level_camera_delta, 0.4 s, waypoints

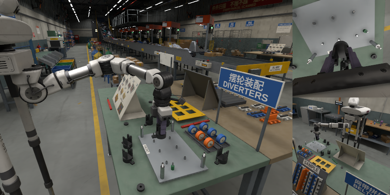R 63 389 616, 0 100 1, 28 1 -96, 35. Base. Camera 534, 0 36 93, 100 1 0

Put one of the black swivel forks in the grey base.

R498559508500499500490
